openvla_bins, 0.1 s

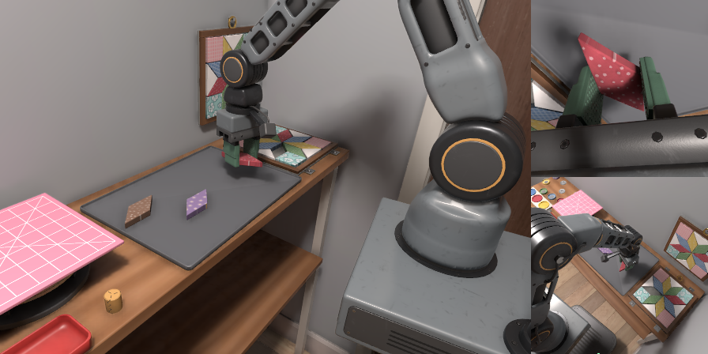R -52 -45 815, -6 88 47, -74 27 -61, 39. Camera 409, 7 -88 -47

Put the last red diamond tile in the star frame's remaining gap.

135 123 138 126 152 140 98
